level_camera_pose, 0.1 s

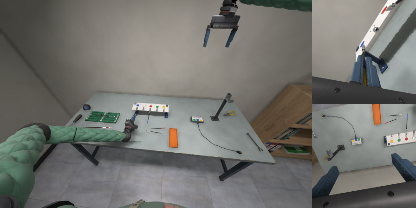R 328 139 637, 0 100 0, -100 0 4, 110. L -211 760 659, 18 -3 98, 33 94 -4, 5. Camera 880, 0 67 74, 100 0 0
R582535409500600500400500504110 L447690415518497598533594496005

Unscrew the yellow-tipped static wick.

R582535409500600500400500505110 L447690415516494599571570493000
